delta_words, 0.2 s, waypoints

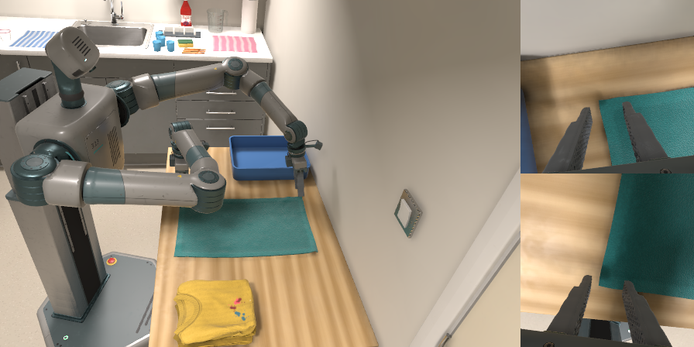R -214 967 1126, 0 100 -5, 13 -5 -99, 45. L 240 968 1180, 20 98 -9, 11 -11 -99, 45. Base. Camera 1798, 5 61 79, 100 -8 0

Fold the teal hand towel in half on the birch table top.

R down 24 away 1 tipaway 1 L down 24 tipaway 3 tipleft 4 B500500500
